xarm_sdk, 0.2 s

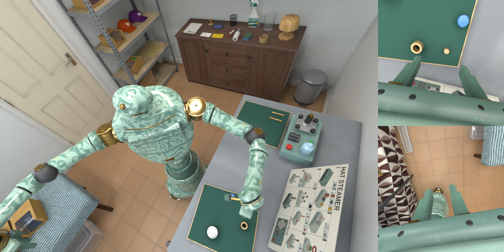R 461 -645 277, 0 -1 -100, -57 -82 0, 32. L 517 340 142, -1 1 -100, -80 60 1, 73. Base. Camera 641 220 1072, -58 -5 -81, 20 96 -19
right.set_servo_cartesian([460.6, -644.6, 276.9, 179.8, -0.3, -34.8])
right.set_gripper_position(246)
left.set_servo_cartesian([516.9, 339.9, 141.6, 179.4, 0.3, -126.9])
left.set_gripper_position(562)
base.move(0.0, 0.0, 0.0)

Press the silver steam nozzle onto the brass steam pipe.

right.set_servo_cartesian([460.5, -644.4, 277.0, 179.9, -0.3, -34.8])
left.set_servo_cartesian([532.4, 290.8, 133.0, 179.9, 0.1, -135.2])
base.move(0.1, -0.1, 0.0)
